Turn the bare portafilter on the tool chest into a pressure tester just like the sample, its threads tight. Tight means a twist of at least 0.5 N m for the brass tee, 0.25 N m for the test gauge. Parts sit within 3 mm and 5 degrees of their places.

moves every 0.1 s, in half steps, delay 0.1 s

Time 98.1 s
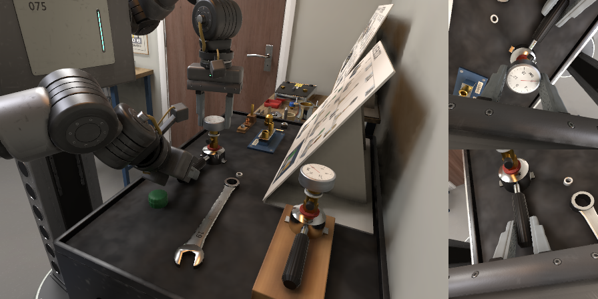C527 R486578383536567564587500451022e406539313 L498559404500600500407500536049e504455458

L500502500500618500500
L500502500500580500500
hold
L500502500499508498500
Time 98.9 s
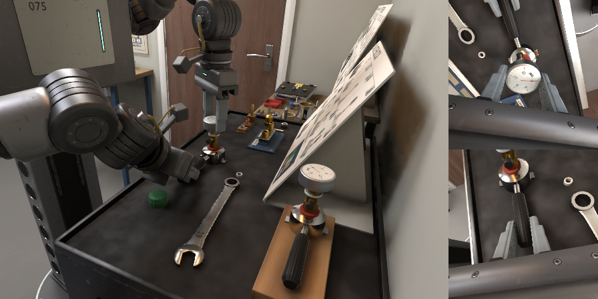C527 R486578383536567564587500451022e406539313 L498559404500600500450500587049e503455457

L500502500499524498500
L500502500499526498500
L500502500499524498500
L500502500500522500500
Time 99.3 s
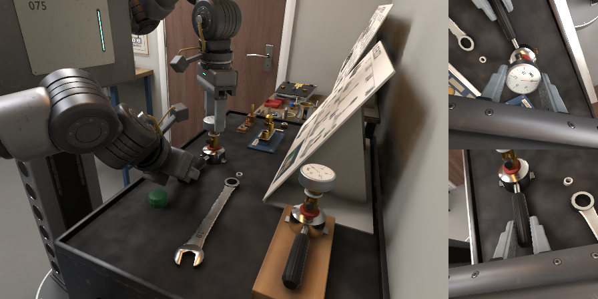C527 R486578383536567564587500451022e406539313 L498559404500600500465500594049e504456458

L500502500500520500500
L500502500500520500500
L498502501499520498500
L498502501499522498500
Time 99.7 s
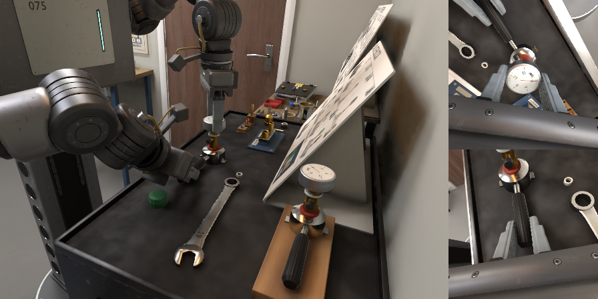C527 R486578383536567565587500450022e406539313 L498559404500600501478499598049e504455457

L500502500500522500500
L500502500500520500500
L500502500500514500500
hold
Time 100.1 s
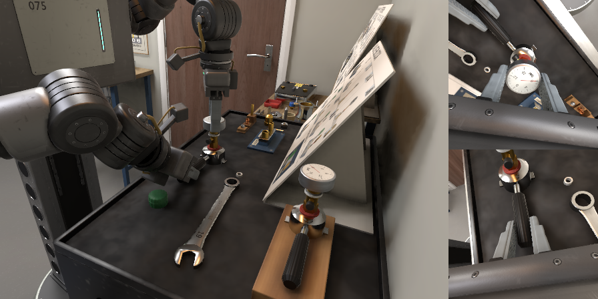C527 R486578383537567565587500450022e406539313 L498559404500600501491499600049e503455457

hold
hold
R500498500500500500524 L498502501498502501517
hold
hold
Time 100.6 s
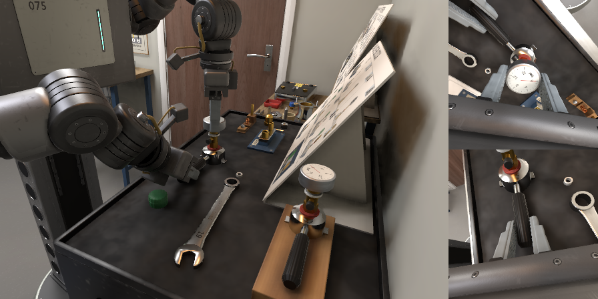C527 R486578383537567564587500450022e406539313 L498559404500600500492500600054e503455457

hold
L500498500
hold
R500498500 L500494500
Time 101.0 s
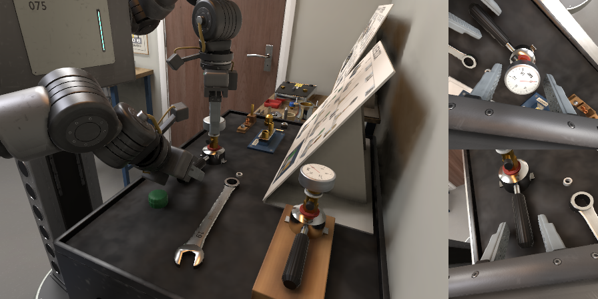C527 R486578383537567564587500450046e406539313 L498559404500600500493500600066e503455458

R499490498 L500488500
R495478494 L500474500499500498500
R490464487 L501458502
R483450485 L501446507490500500500
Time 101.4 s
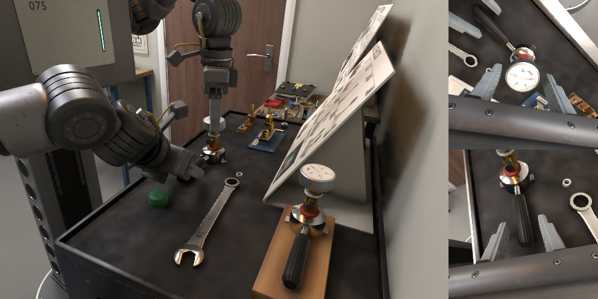C527 R486575382537567564587500450046e405537312 L498556404500600499493501600066e502452459

R472438484 L501444517481500502500
R462432484 L502448529467500503500
R452428487 L505456539455500504500
R447430488 L503460543450500504500
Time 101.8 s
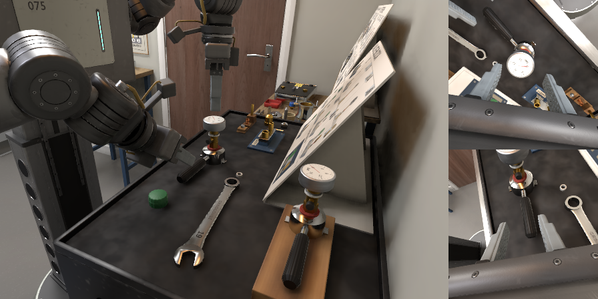C527 R480563379537567564587500450046e401530307 L498545407499599484493516598066e507448479

R449434489 L503466543450500504500e535524655
R457448490 L501470534460500504500
R469464493 L500480523470500503500
R484478495 L501488512484500502500
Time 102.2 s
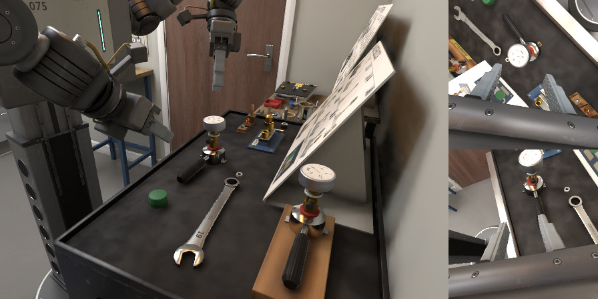C527 R471551377537567564587500450046e395524303 L499539415497589455492545589066e513453505

L502496503493500501500
hold
L499500498
hold
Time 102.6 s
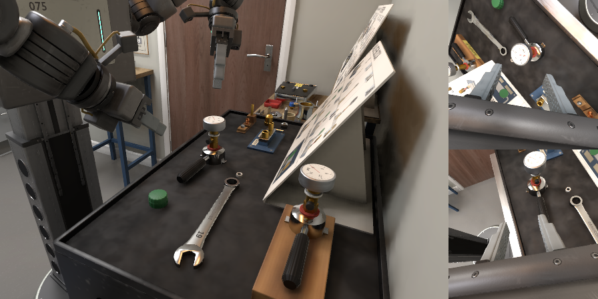C527 R470549377537567564587500450046e394524303 L499538416497586450492550586066e513455508

R498500501
hold
hold
hold
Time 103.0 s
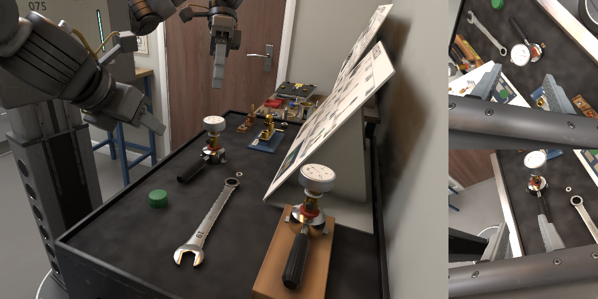C527 R469549377537567564587500450046e394524303 L499538416497587450492550586066e513454508

hold
hold
hold
hold
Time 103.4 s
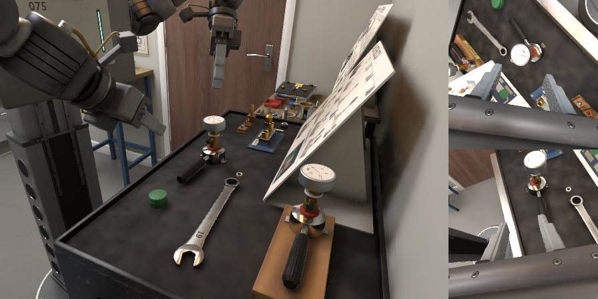C527 R469549377537567564587500450046e394524303 L499538416497587450492550586066e513454508

hold
hold
hold
hold
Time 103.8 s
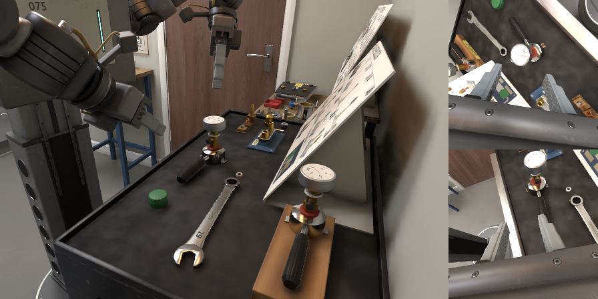C527 R469549377537567564587500450046e394524303 L499538416497587450492550586066e513454508

done
